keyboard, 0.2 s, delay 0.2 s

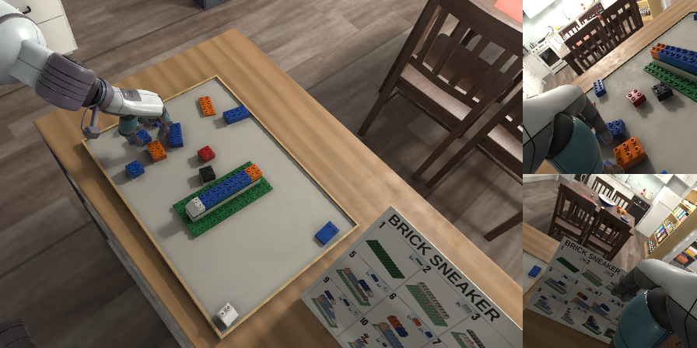R 212 483 -16, 0 100 0, 82 0 57, 119, tips 21 -14 152, 30 130 154, 6 130 155. L -172 788 555, 3 100 2, -85 4 -52, 21, tips 21 -29 153, 22 -87 154, 9 -54 93. Base. Camera 848, 10 85 51, 99 -12 0

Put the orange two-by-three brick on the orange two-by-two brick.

L> d3 f11 s3
